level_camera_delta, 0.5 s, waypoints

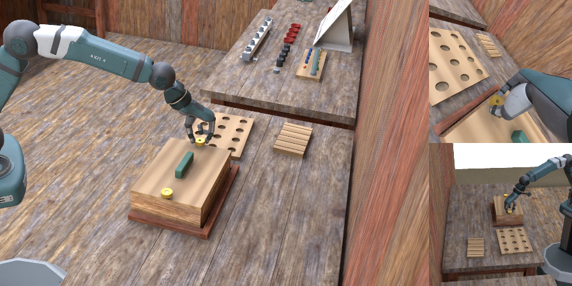R 1 752 1197, 0 100 0, 100 0 5, 13, tips 15 27 124, 15 65 125, 6 44 70. Base. Camera 858, 3 54 84, 100 -6 0

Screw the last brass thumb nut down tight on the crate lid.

R500500500500500500502t485500500i515499500m500500499 B500500500
